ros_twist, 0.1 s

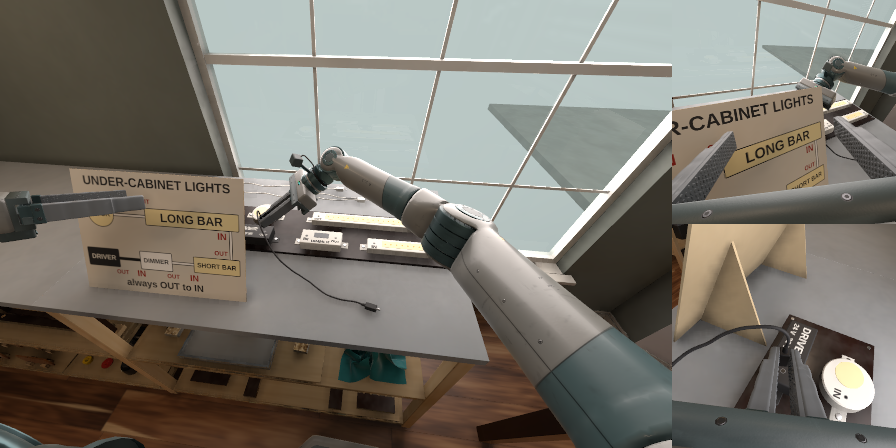R 638 296 90, -27 75 -60, 94 34 0, 13. L 461 472 274, 76 -55 -35, -45 -83 32, 128. Base. Head 9 42. Camera 137 16 568, 73 11 -68, 15 -99 0

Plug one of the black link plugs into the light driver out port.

right_twist: {linear: {x: 0.012, y: 0.001, z: -0.048}, angular: {x: 0.00, y: 0.00, z: 0.00}}
right_gripper: {position: 0.000}
left_twist: {linear: {x: 0.000, y: 0.000, z: 0.000}, angular: {x: 0.00, y: 0.00, z: 0.00}}
left_gripper: {position: 0.128}
cmd_vel: {linear: {x: 0.000, y: 0.000}, angular: {z: 0.00}}
head: {pan: 0.00, tilt: 0.00}
